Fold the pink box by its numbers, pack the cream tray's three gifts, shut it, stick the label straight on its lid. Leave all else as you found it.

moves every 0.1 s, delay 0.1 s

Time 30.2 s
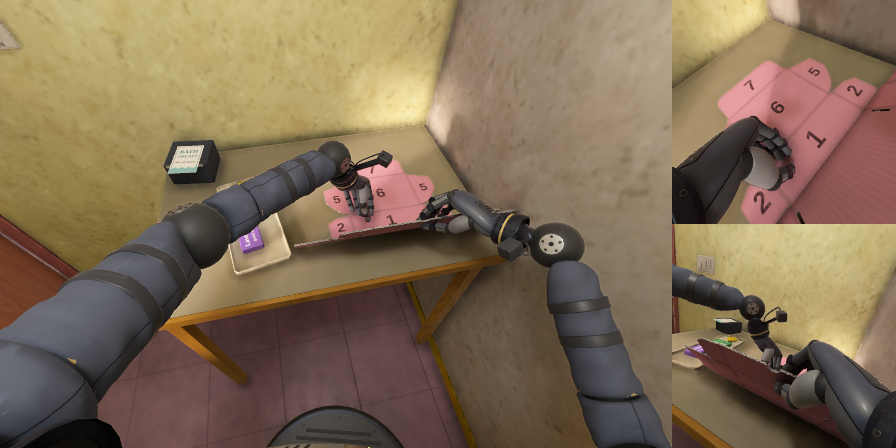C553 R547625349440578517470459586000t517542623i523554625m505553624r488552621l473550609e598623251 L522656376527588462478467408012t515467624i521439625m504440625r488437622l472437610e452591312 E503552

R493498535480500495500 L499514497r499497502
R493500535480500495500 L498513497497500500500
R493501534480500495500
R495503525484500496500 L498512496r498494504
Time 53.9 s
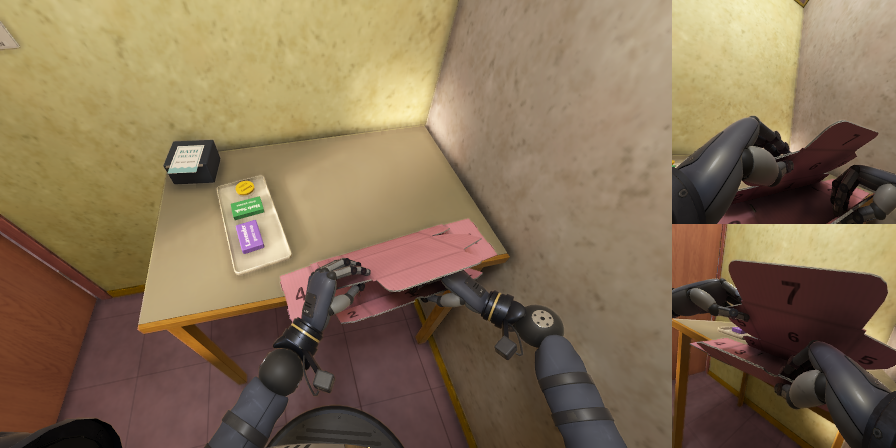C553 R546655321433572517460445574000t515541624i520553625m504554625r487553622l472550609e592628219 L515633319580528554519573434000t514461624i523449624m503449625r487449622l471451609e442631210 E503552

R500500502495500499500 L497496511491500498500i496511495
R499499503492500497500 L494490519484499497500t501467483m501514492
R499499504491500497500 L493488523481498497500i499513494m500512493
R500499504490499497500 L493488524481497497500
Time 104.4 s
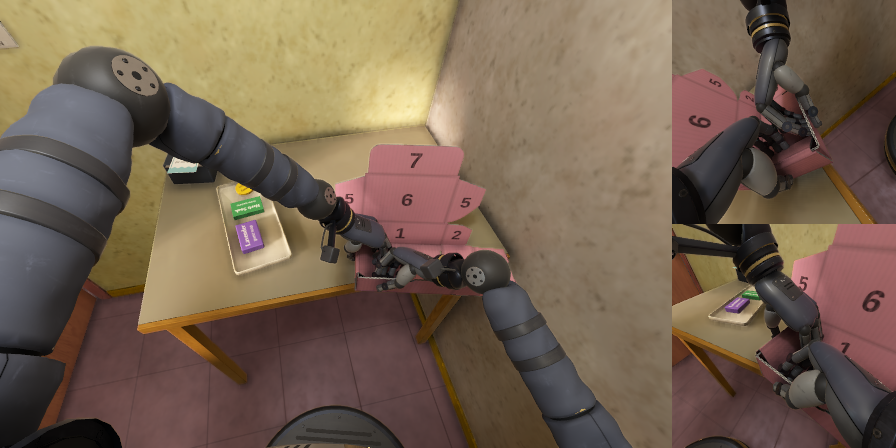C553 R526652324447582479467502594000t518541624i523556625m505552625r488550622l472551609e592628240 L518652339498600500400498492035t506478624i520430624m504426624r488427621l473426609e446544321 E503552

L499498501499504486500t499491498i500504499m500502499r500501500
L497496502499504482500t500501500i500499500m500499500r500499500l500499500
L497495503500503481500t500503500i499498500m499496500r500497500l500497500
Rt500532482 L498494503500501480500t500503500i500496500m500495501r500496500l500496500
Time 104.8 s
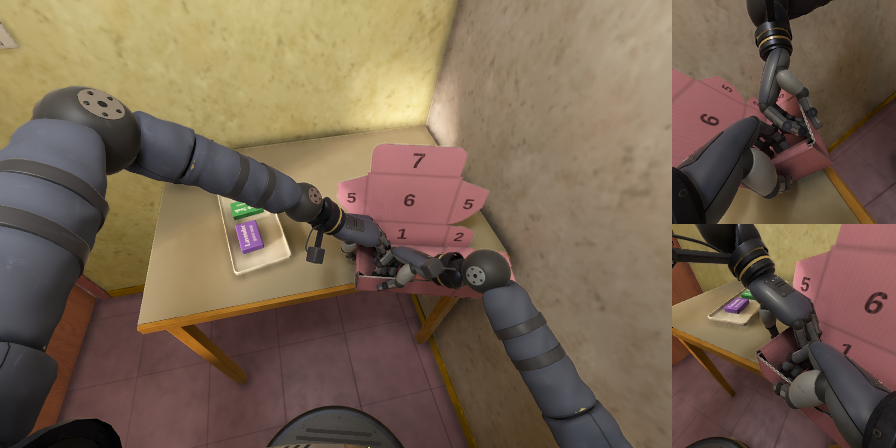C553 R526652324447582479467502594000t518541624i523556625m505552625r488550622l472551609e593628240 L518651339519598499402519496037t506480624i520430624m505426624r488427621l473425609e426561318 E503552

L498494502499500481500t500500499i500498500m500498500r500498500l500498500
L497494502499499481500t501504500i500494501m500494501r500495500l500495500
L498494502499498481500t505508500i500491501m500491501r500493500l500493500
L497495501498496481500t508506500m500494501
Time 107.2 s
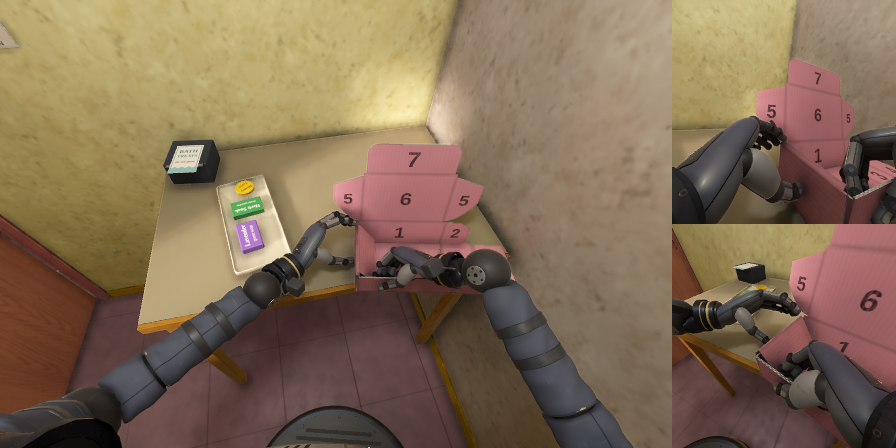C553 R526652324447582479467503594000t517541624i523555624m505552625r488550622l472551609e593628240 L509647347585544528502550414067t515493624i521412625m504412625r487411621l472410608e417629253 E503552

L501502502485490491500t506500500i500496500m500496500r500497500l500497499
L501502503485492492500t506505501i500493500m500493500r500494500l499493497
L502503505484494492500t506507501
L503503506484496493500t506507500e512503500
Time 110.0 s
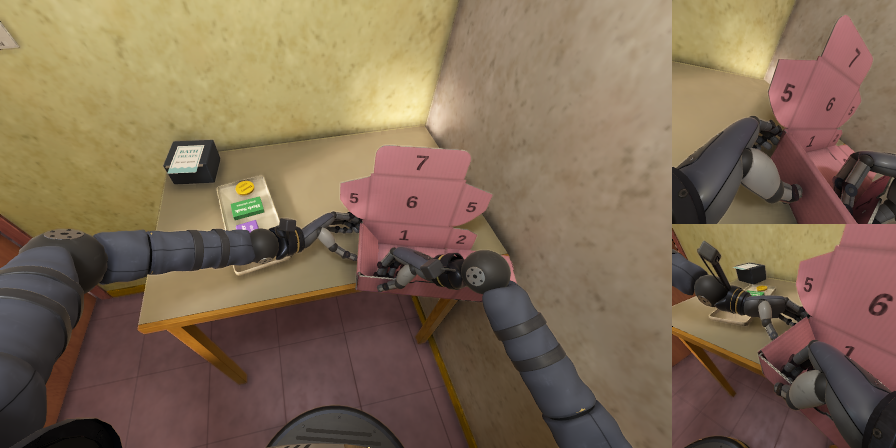C553 R526652323447582479467502594000t516541623i519555624m504552625r488550622l472551609e592628240 L514651351589541478473508404075t513495624i521402625m504409625r487411622l472410609e409593301 E503552

L503500495t504468497i500518502m500510499
L503500494t504463494i500521501m500512499
L504500494500501500500t505469493i499520500m500514498r500501500l500499500
Rt500532483i501486494m500490494 L505501493t506480495i499521499m500515499r500509500l500507500
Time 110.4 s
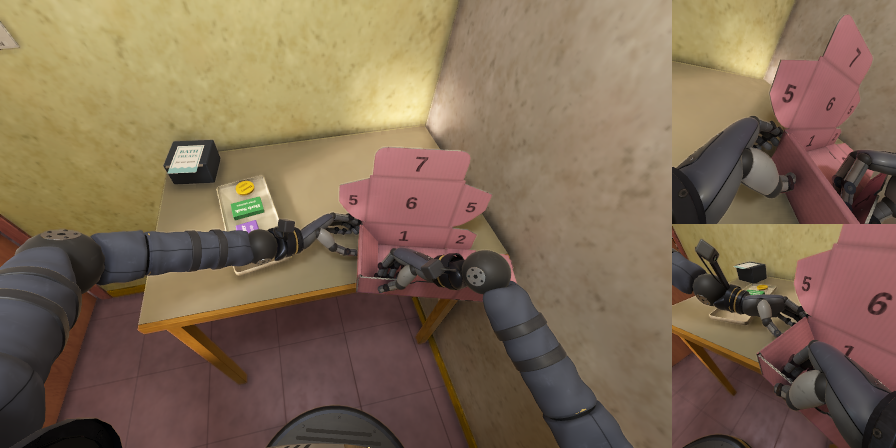C553 R526652323447582478466503594000t516540624i519554624m505551625r488550622l472551609e593628239 L513651350588541478472508404050t510475623i521407626m504412625r487411622l473410609e409593300 E503552

Lt506496499i500515499m500512499l500508500
L506502493t506504501i500511499m501509499
Lt505507502i500508500m501507499
Lt505509502i500506500m500505499r500501500
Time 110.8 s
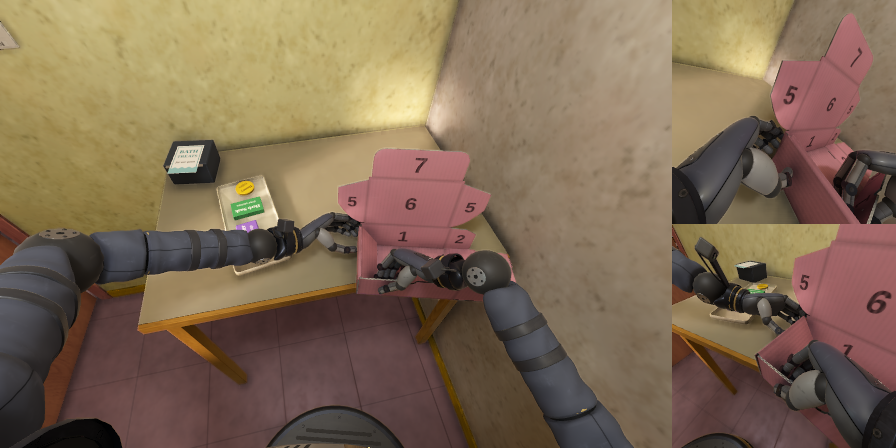C553 R526653323448582478466504594000t516539624i521554624m502549623r488549622l472551609e593628239 L513650350588542478472508404043t510471621i521410625m504416625r487420622l473418609e408592301 E503552

Rt499533483i499488495m502493496 Lt505511503i500504500
Lt505512503m500504500
Lt505511502i500503500
R498499503500501501500 L505502493
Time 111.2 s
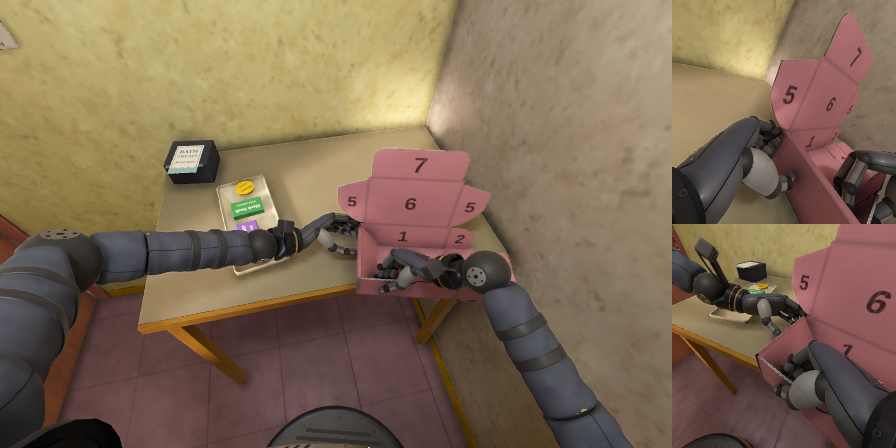C553 R526653323447582478466504594000t516539624i521554624m503549623r488549622l472551609e593628239 L513651350588542478472508404052t510479623i521409625m504415626r487420622l473418609e408592300 E503552

R498499503500503501500 L503501493499499500500t505508501i500505500m500503499r500498500l500498500
R498499503501505500500 L501501492499498500500t505508501i500507500m500502499r500496500l500496500
R499499502501506500500 L500502492499498500500t504508501m500501500r500495500l500496500
R499499502501506500500t499534482 L500502493499498500500t505507501i500509501
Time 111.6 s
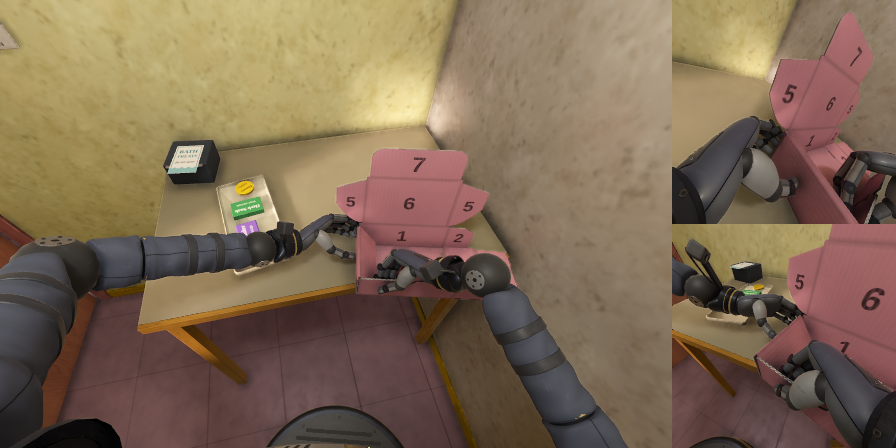C553 R526652323446582481472504596000t515540624i521553624m502549624r488549622l472551609e592629237 L512651349589542480475508404062t512488624i521408625m504413625r487417622l473414609e406595298 E503552

R500499503501506500500 L500502493499498499500i500510501m501503501l500499500
R500499503501505500500 L499502493500498500500t503495500i500504501m500501500r500505500l500506500
R500499503500504500500 L500503494t502495500i500502500l500506500
L501502495499500500500i500502500m500501500r500505500l500505500
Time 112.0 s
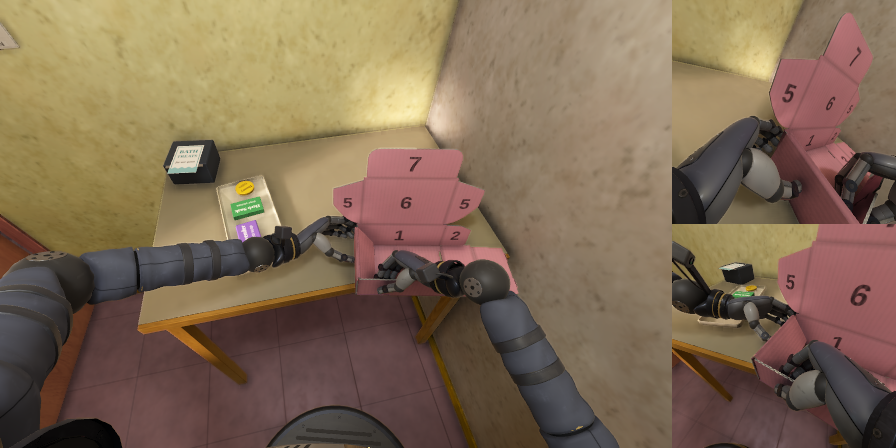C553 R526652323445582484478504598000t514540624i521553624m502550624r488550622l472551609e590630235 L511651348589541483478508403067t514489624i521405625m504410625r487419622l473419609e404598294 E503552

L502502496t501495500i500503501m501500500r500503500
hold
L503502497i500504501m500501500
L503502497500500500500t501495500i500507501r500491500l500491500
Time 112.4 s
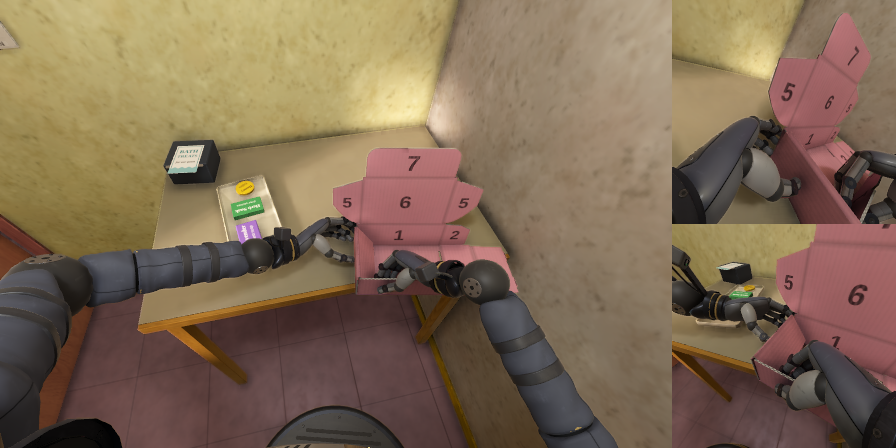C553 R526652323445582484479504598000t514540624i521553624m502551624r488550622l472551609e590630235 L511651348590541483478508403067t515487624i521402625m504408625r487422622l473420609e404598294 E503552

Lt501481497i499514501m500507499
Lt503467492i499522501m500511499
Lt504465490i499524500m500512499
Lt505472491i499527499m500514499r500501500l500501500
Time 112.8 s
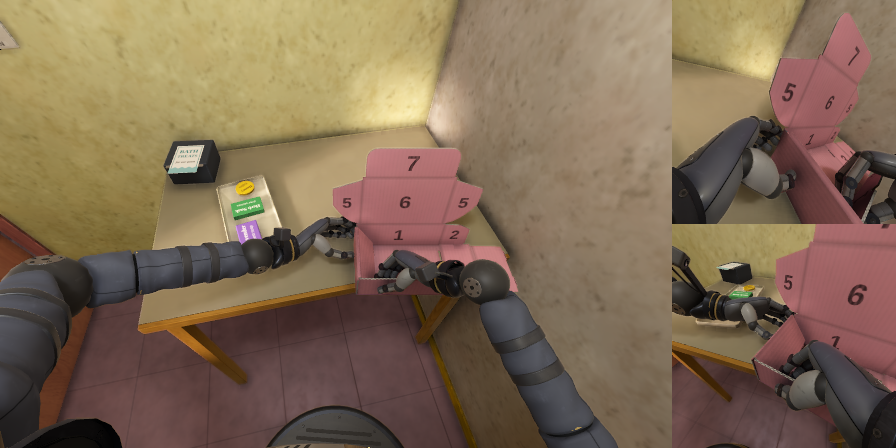C553 R526652323445582484479504598000t514540624i521553624m502551624r488550622l472551609e590630235 L511651348590541484479508403047t513470622i521406625m504411625r487413622l473411609e404598294 E503552

Lt505481494i500527499m500514499r500506500l500506500
Lt504490497i500525498m500514498r500507500l499507500
Rm503490495r501495498 Lt503498501m500511499r500509500l499508500
Lt502506504i499512499m500508500l500506500
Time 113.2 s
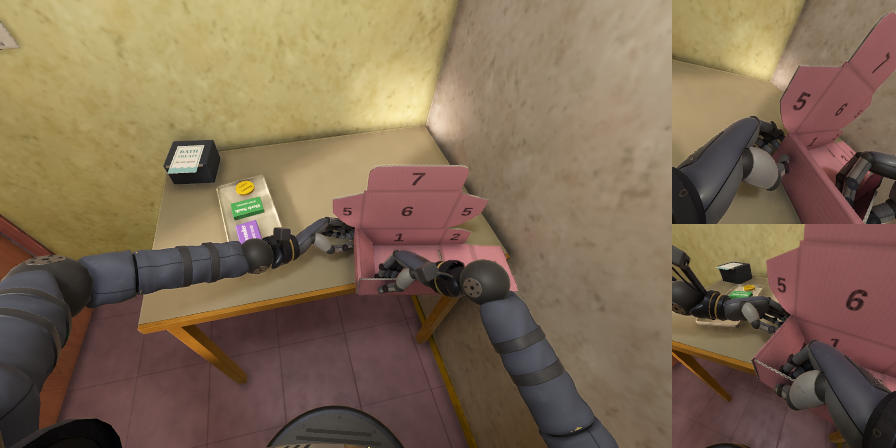C553 R526652323445582484479504598000t514540624i521553624m502551624r488550622l472551609e590630235 L511651348590541484479508403020t514453616i522417626m504419625r487419622l473418609e404598294 E503552

R499500503501498500500 Lt502512506i499507500m500505500r500504500
R499500503501494500500m500492496r500498499 Lt502515506i499505500
R498499504501491501500 Lt501516506i500504500m500503500r500499500l500499500
R498499504501489501500 Lt502524506i500499500m500498500r500493500l500494500
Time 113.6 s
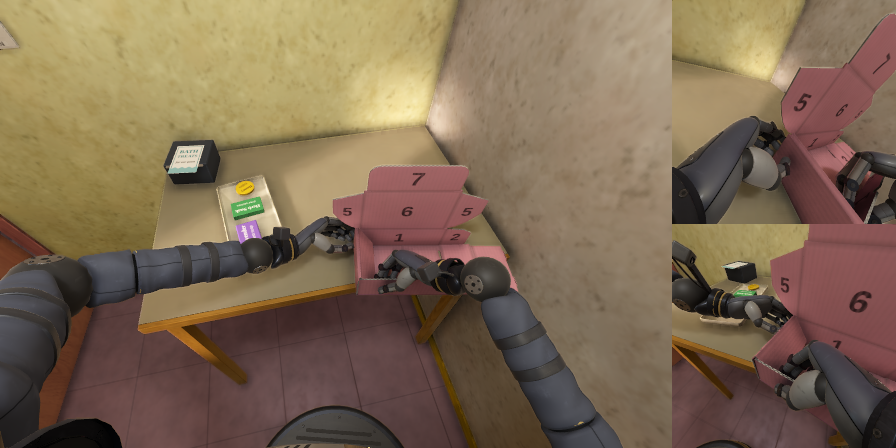C553 R526652323446582481473504596000t515540624i521554624m505551624r488548621l472551609e591629236 L511651349590541484479508403025t513458619i521417626m504419626r487424622l473423609e404598294 E503552

R498500504500490501500 L506502495t502533505i500494500m500492500r500486500l500488500
R498500504500492500500 L506501496t503533503i500492500m500490500r500486500l500488499
R498500503501495500500 L506500498t503526500i500494499m501492499
R499500502t500533482i499485493 L504499499500499500500t503517498i500497499l500496499
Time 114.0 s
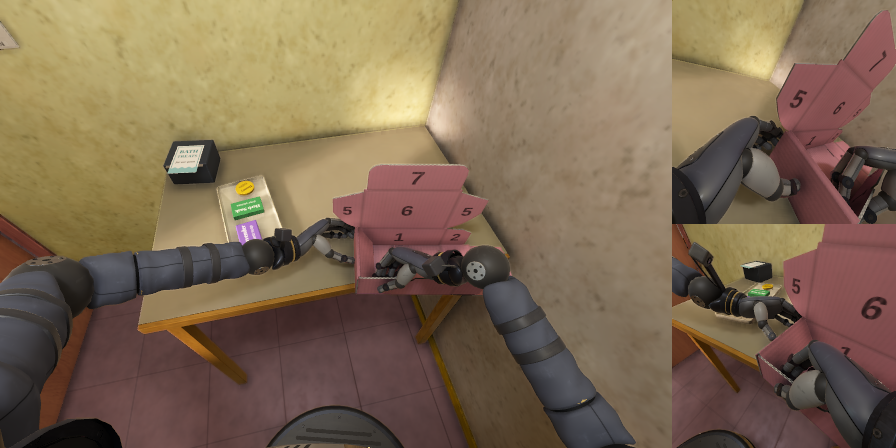C553 R525652323449582475460503592000t515540624i521555625m504551624r488547621l472551609e594627242 L512651348590541483478508403072t513496625i521408626m504409626r487409622l473409609e405598294 E503552

R499500501500499500500 L503499499t503511499m500499500
L503499499t504506499
L504499500t503502500m500501500
L504499500499499500500t502495501i500504501r500505500l500505501
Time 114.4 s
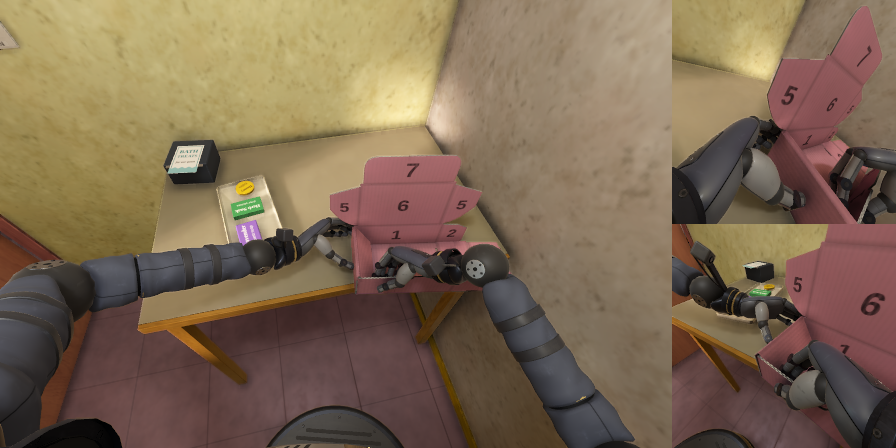C553 R525652323449582474460504592000t515540624i521555624m504551624r488547621l472551609e594627243 L512651348590541484479508402084t514506623i521407625m504408626r487408622l473407608e405599293 E503552

L504498499t502488502i500507501m500502500
L504498499500498500500t502482502i500509501m500503500l500503501
L504498498500495499500t503482502
L502498496500491499500r500501500
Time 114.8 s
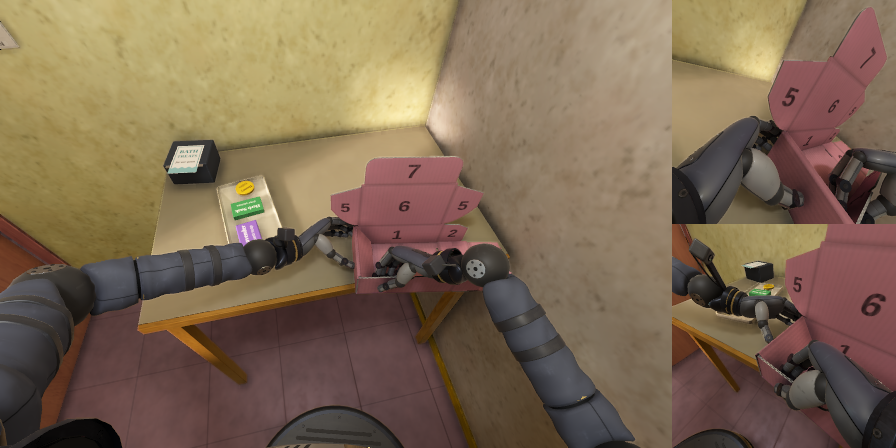C553 R526652324449582475460504592000t515540624i521555624m504551624r488547621l472551609e594627243 L512650348590541487483507402079t511504624i521409626m504410625r487413622l473411609e404603289 E503552

L501498495501487499500t504484502l500501500
R497499499500499501500 L499499495502484499500
L497500496501481499500
L496501496501479499500
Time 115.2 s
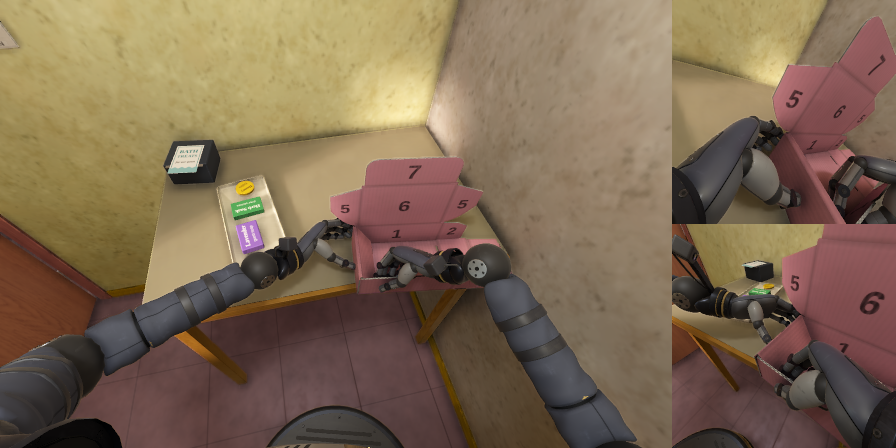C553 R526653324449582475460504591000t515540624i521555624m504551624r488547621l472551609e594627243 L510649347591541504501508400077t507502623i521409626m504411625r487414622l473412609e410623265 E503552

L496501495501480499500e553538430
L497501496501484498500t507490501i500502500r500494500l499494499e545524449
L498500498501488499500t507505499i500493499m500497500e535514466
Lt507508499l500496499
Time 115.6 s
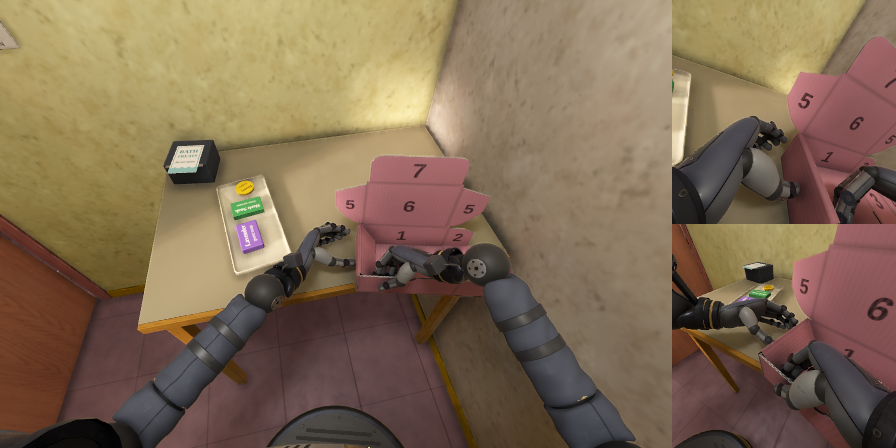C553 R526652324449582475460503592000t516540624i521556625m504551624r488547621l472551609e594627243 L507650346588540525523509403065t511492625i521413626m504410625r487409622l472407608e426633244 E503552

L502499500500497499500t507510499i500495500
hold
Rm500493497 L504499499t508508500
L505498499501500500500t505497500i500504500m500505500r500505500l500504501
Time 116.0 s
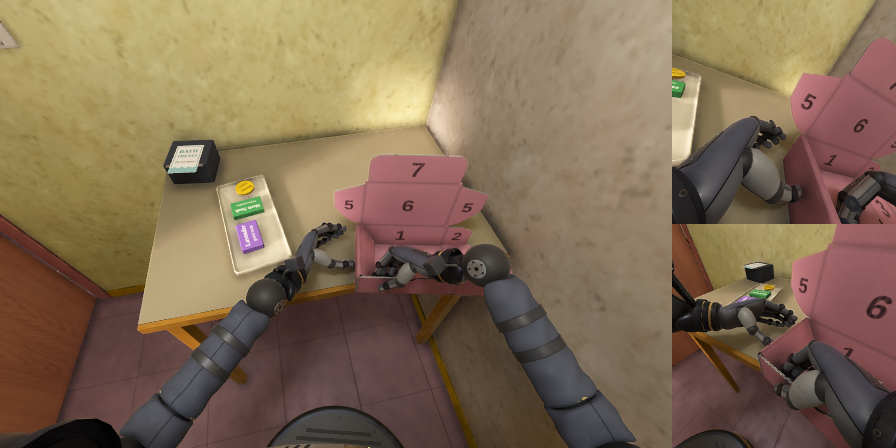C553 R526652323449582475460503592000t516540624i521555624m504551624r488547621l472551609e594627243 L507650346588540527525510404073t512496624i521408626m504408625r487408622l473406608e428634242 E503552

L506496497506502502500t503496500
L507494495511504504500t503495500i500504500m500505500r500505500l500505501
L507493495514504504500i500504500m500504500r500504500l500504501
L507493496515504504500t503496501i500502500m500501500
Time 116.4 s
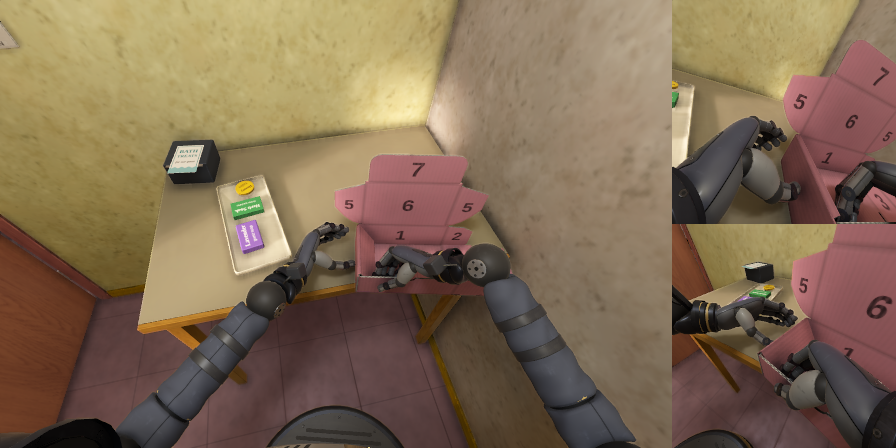C553 R526652324449582475460503592000t516541624i521556624m503551625r488547621l472551609e594627243 L508648345587541528520524405062t512491624i521414626m504414625r487414622l473413609e425633243 E503552

L507493496514505505500t504489500i500505500m500503500l500501500
L507494496514506506500t504501501i500502500m500501500
L507494498515508506500t505503501
L508494499515509507500t506505501i500499500
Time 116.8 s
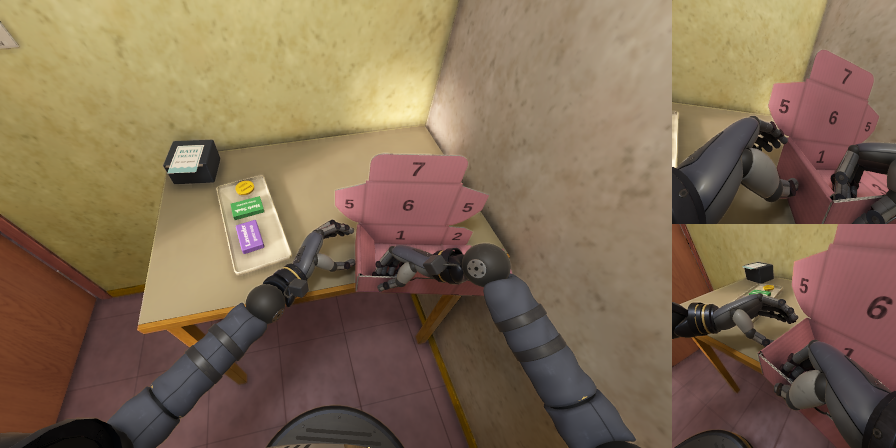C553 R526652324449582475460503592000t516541624i521556624m503551625r488547621l472551609e594627243 L509646344586543529508545411057t511488624i521417626m504416625r488415622l473414609e420631247 E503552

L508495498514510507500t507504500
L509496497514511507500t508503500
L509496497514511507500t508503500
L509496497514511507500t505501500r500503500l500503500
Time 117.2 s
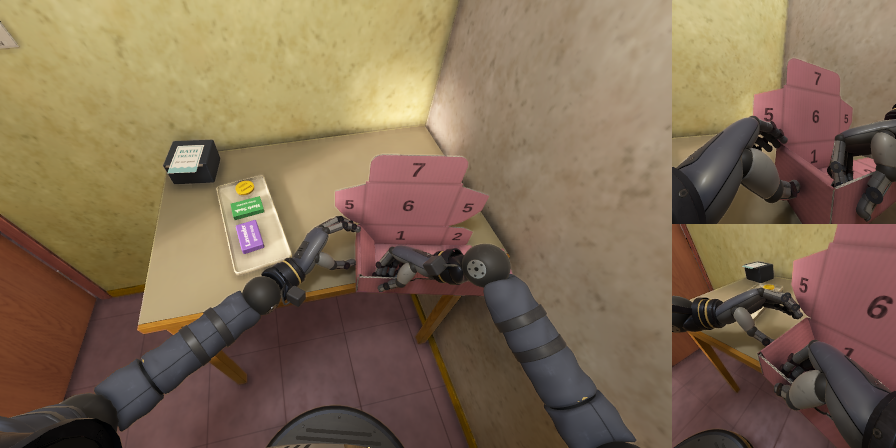C553 R526652323449582475460503592000t516541624i521556624m503551625r488547621l472551609e594627243 L511644343585546526491561421059t512490624i521416626m504416625r488416622l473414609e414627255 E503552

L509497496513511507500t504493500i500503500m500502500
L509497496512512507500t503484499i500507499m500504499r500502500
L509498498512513507500t504476497i500511499m500506499
L509498499511514507500t503500500i500499500m500501500
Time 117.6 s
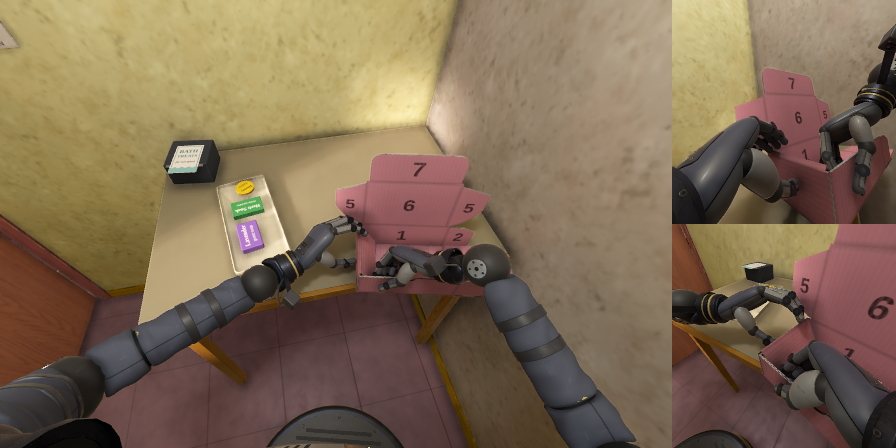C553 R526652324449582475460503592000t516541623i521556625m503551625r488547621l472551609e594627243 L513643342583552521471572437051t512486624i521421625m504419625r488418622l473417609e408621266 E503552

L509498499510515507500t504505501
L508499498510516507500t505508501
L507501497509516507500t505505501
L506501497509515508500t505503501m500499500
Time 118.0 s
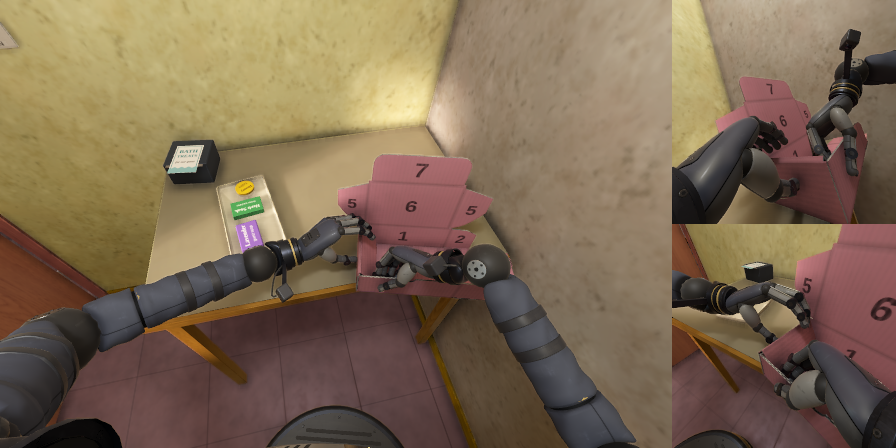C553 R526652324449582475460503592000t516541623i521556625m503551625r488547621l472551609e594627242 L516643341580559510449576460054t513488624i521419625m504419625r488418622l473417609e405609283 E503552

L505502497509515508500t505502501
L505503497508514509500t503501500i500505500m500505500r500505500l500505500
Rt498533482i499483493 L506504498506512512500t501495500i500503500m500502500r500506500l500506500
L506506500505510514500t500492499i500503500
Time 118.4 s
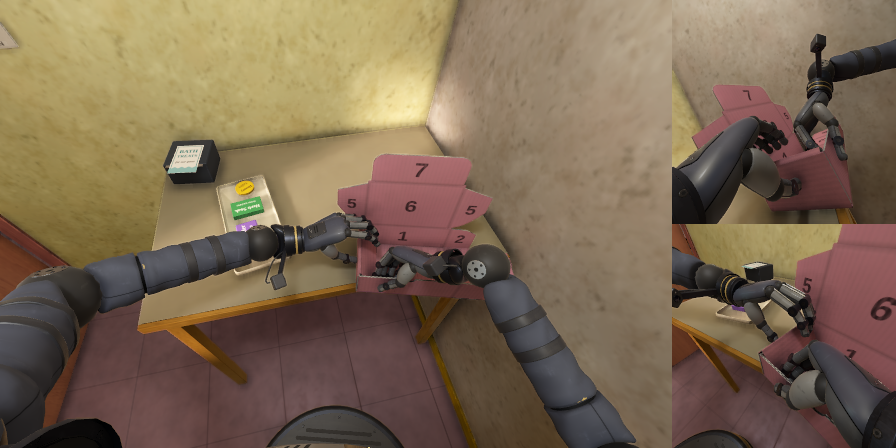C553 R526652324449582475460503592000t516541623i522556625m503551625r488547621l472551609e594627242 L517644340572570502432571481050t515487624i521422625m504422625r488422622l473421609e406599295 E503552

L506507501504508516500
L506507501503507518500
L506508502503506519500
L506509503503505519500
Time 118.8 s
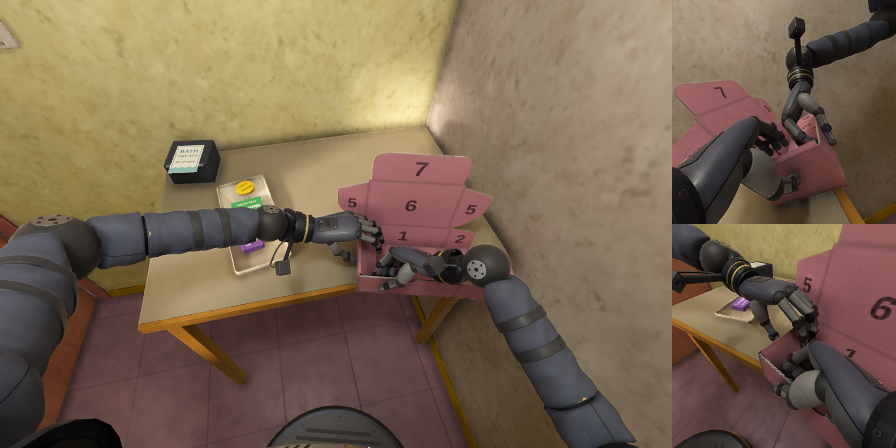C553 R526652324449582475461503592000t516541624i523556625m503551625r488547621l472551609e594627243 L518647340552586499415551492046t517482624i521423625m504421625r488424622l473422609e411584307 E503552

L505509502502504519500
L503509502502503519500
L501510501502503519500
L501510501502503519500t499494500i500504500m500504500r500504500l500503500
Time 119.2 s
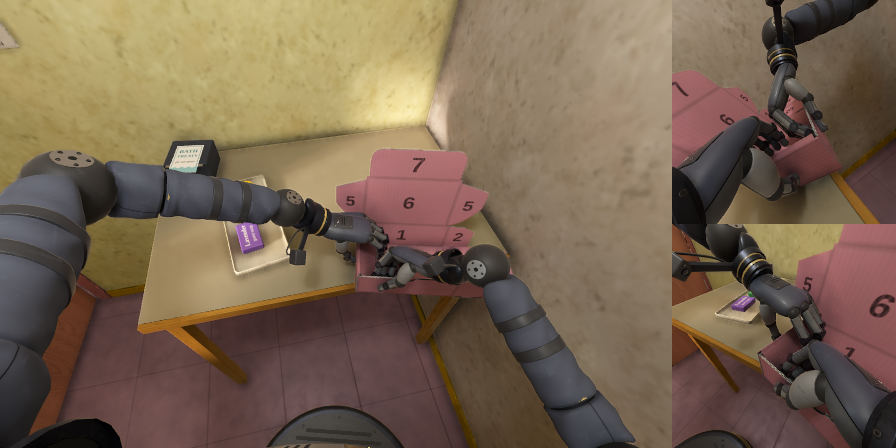C553 R526652324449582475461503592000t516541624i523556625m503551625r488547621l472551609e594627242 L518651340530596499404530497046t516483624i521423625m504421625r488424622l473422609e419571315 E503552

L500511501502502519500t500493500
L499511501501502517500t500491499i500505499m500504499l500503500
L498509502501502512500t500490498i500505499m500504499r500503500l500503500
L497506501501501506500t500490498i500505499m500504499r500503500l499503500
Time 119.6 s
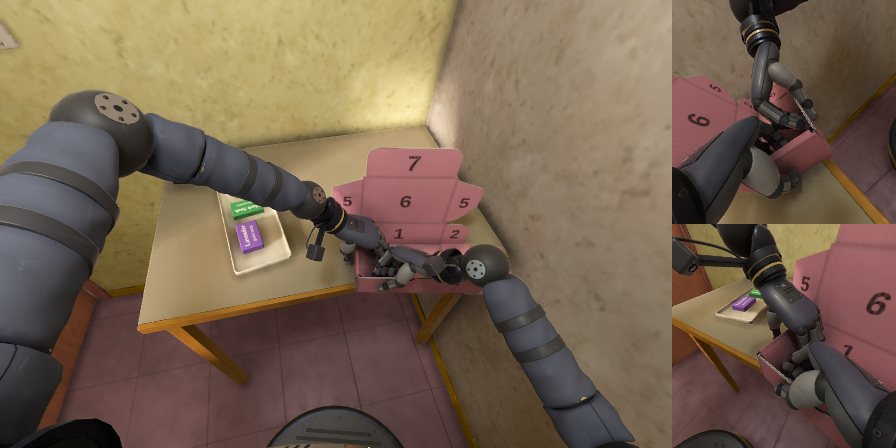C553 R525652324449582475460503592000t516541624i523556625m503551625r488547621l472551609e593627243 L517656340503600500400503502035t516477623i521429624m504426624r488428622l473426609e439554321 E503552

L496503501501501502500t500490499i500505500m500504500r500503500l499503500
L495502501t500490499i500504500
L496502501500501499500t500490498i500506499m500503500r500502500l500503500
L496502500500501498500t500490498i500509498m500504500r500503500l500503500
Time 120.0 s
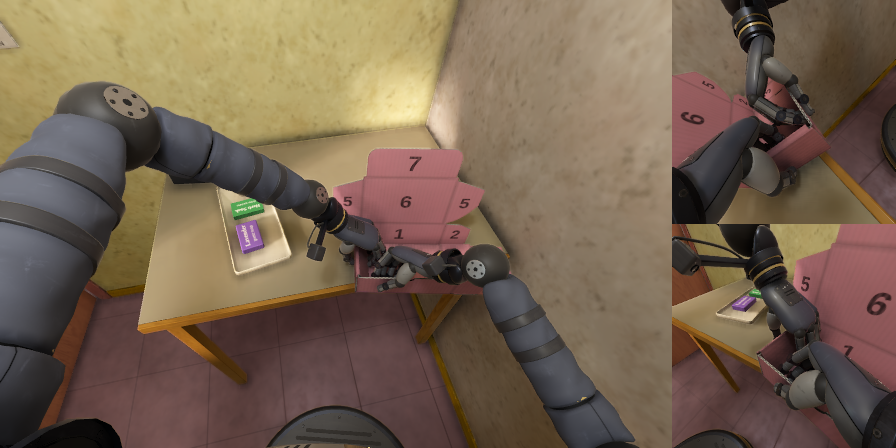C553 R526652324449582475460503592000t516541624i523556625m503551625r488547621l472551609e594627243 L515656340502600500400502503026t516471623i521430625m504430624r488431622l472430609e439553321 E503552

Lt500489498i500511498m500505500r500504500l500503500
L497502500500500499500t500489497m500505499l500502500
L498501500500500497500t500487497i500511498m500505499r500503500l500503500
L498501501500500495500t500485496i499512497m500505499r500504499
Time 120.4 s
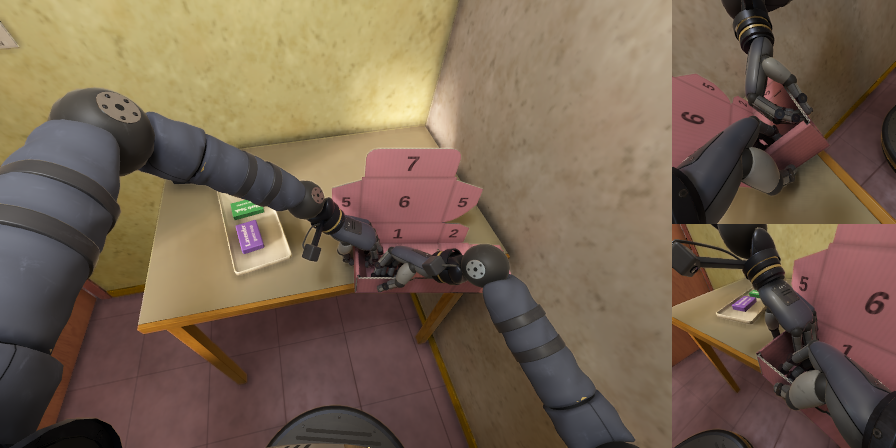C553 R525652324449582475460503592000t516541624i523556625m503551625r488547621l472551609e593627243 L515656340505600500400505504021t516469622i521433625m504433625r487434622l472433609e436555320 E503552

L499502500500500493500t500484495i499513496m500506498r500505498l500502500
L498502501500500492500t500483495i499514496m500506498l500502500
L498501501500500491500t500482495i500514496m500506498
L499501501500500491500t501482495
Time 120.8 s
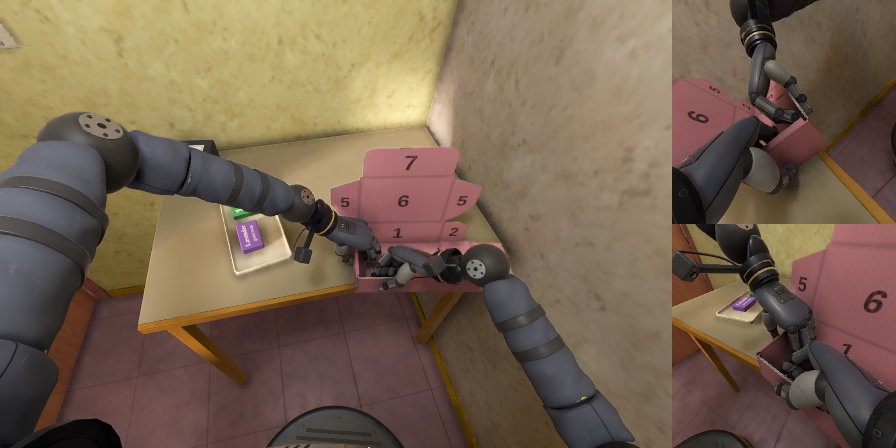C553 R526652324449582475460503592000t516541624i523556625m503551625r488547621l472551609e594627243 L514656340516599499401516504019t516468622i520434625m504434625r487435622l472436609e428563319 E503552

L499502501500499491500t501481494i500515495m500506498
L500502501501499492500t501480493m501507497
Rt497533482i497483492m501493497 L501502501501500497500i499516494
L502501501500500502500t501479493i499517494m500508497r501504499
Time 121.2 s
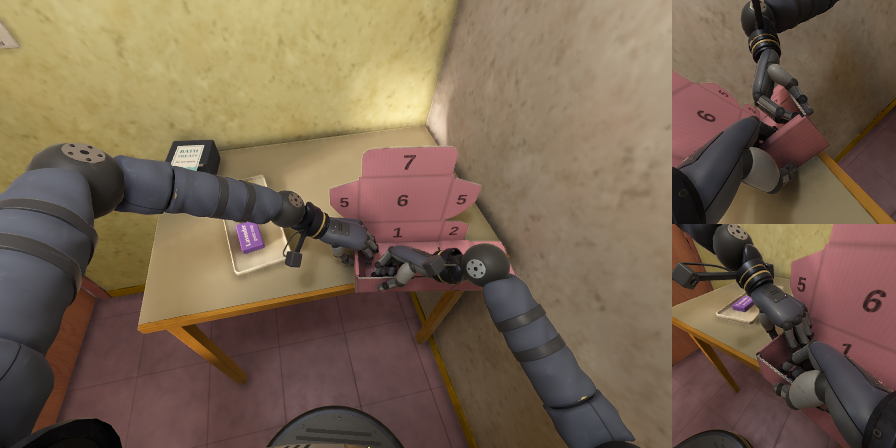C553 R526652324449582475460503592000t516541624i524556625m503551625r488547621l472551609e594627243 L514656340524597500403524504017t516466622i521434625m504434625r487435622l472436609e423569316 E503552

L503501501500500505500
L503501501500500505500t501478492i500518494
L502501501501499503500t501477491r500504499
Lt501476490i500518493m501508496r500504499
